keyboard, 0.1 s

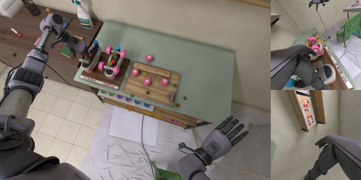R 369 570 44, 82 44 37, 18 -80 57, 96, tips 15 -12 123, 26 105 124, 5 106 125, -16 106 122, -40 102 103. L -319 688 478, 0 100 -6, -98 1 21, 67, tips 15 9 124, 26 -102 125, 5 -44 74, -11 -40 66, -27 -37 60. Base. Head 33 69. Camera 869, 0 93 36, 100 0 0

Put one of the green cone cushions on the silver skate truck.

L> z4
